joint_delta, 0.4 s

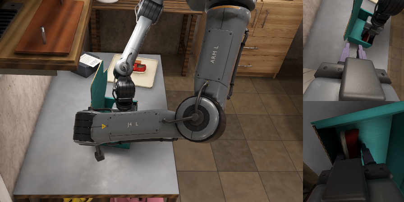R joints 17 7 -74 61 -28 -47 20, 269 32 26, 3 13 -99, 98 -22 0, 48. L joints 14 46 -40 86 -61 5 7, 369 187 213, -1 -72 -70, -100 0 2, 26. Torso joints 680. Base. Camera 314 908 964, -13 -74 -66, -99 11 8

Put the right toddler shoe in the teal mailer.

R494523524568462457523500 B500500500
